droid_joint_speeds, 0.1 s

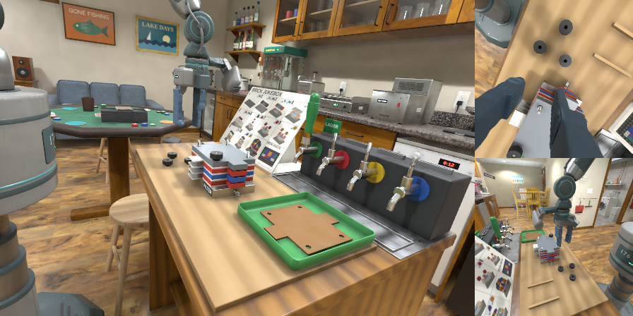R joints 17 35 111 -1 34 65, 522 -151 158, 1 -1 -100, 99 14 1, 41. Torso joints 258. Camera 228 -828 295, 53 79 -30, 84 -53 10

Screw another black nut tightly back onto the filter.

[-0.57, -0.11, 0.21, -0.01, -0.04, -0.85, 0.54, 0.000]
